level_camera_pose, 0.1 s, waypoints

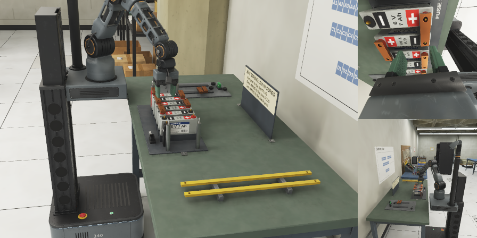R -35 574 1475, 0 100 0, -95 0 -32, 54. Base. Camera 739, 2 42 91, 100 -4 0
R491643619500600500405500468054 B500500500

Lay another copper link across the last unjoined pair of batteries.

R504640651500600500428500431084
